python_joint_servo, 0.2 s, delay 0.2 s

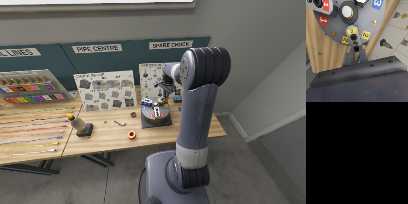R joints -1 33 83 0 64 -123, 521 7 153, -1 0 -100, 82 57 -1, 16. Torso joints 538. Base. Head -5 50. Camera 17 147 699, 64 -6 -77, -9 -100 0
arm.servo_j([-0.015, 0.581, 1.455, -0.003, 1.111, -2.155])
arm.gripper.move(0.016)
torso.move(0.538)
base.move(0.000, 0.000, 0.000)
head.move(-0.088, 0.874)

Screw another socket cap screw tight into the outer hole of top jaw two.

arm.servo_j([-0.014, 0.584, 1.451, 0.001, 1.115, -1.639])
arm.gripper.move(0.000)
